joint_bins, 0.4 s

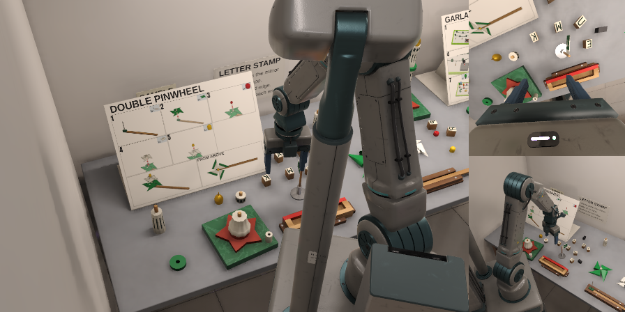R joints -38 19 3 128 -1 33 23, 350 248 154, 0 0 -100, 33 -94 0, 78. Torso joints 553. Camera -606 160 1116, 70 16 -70, 22 -98 -1

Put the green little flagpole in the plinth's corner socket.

148 145 120 117 130 122 114 182 128
